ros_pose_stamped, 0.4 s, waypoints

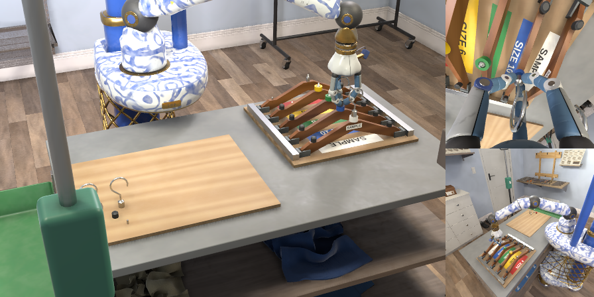R 452 486 123, -1 1 -100, 99 -14 -1, 10, tips 0 -15 146, 10 6 146, -11 8 146. Base. Camera 1873 -360 921, -82 28 -51, 33 94 -2
pose: {position: {x: 0.4524, y: 0.4858, z: 0.1231}, orientation: {x: -0.756, y: -0.654, z: 0.000, w: 0.004}}
gripper: {position: 0.0104}
thumb: {thumb_x: 0.0000, thumb_y: -0.0147, thumb_z: 0.1464}
index: {index_x: 0.0104, index_y: 0.0058, index_z: 0.1460}
middle: {middle_x: -0.0106, middle_y: 0.0076, middle_z: 0.1465}
base: {forward: 0.0000, left: 0.0000, turn_left: 0.000}

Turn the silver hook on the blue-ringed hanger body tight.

pose: {position: {x: 0.4513, y: 0.4854, z: 0.1218}, orientation: {x: -0.964, y: -0.266, z: 0.004, w: 0.001}}
gripper: {position: 0.0000}
thumb: {thumb_x: 0.0010, thumb_y: -0.0049, thumb_z: 0.1415}
index: {index_x: -0.0011, index_y: 0.0030, index_z: 0.1409}
middle: {middle_x: -0.0021, middle_y: -0.0044, middle_z: 0.1403}
base: {forward: -0.0001, left: 0.0001, turn_left: 0.000}
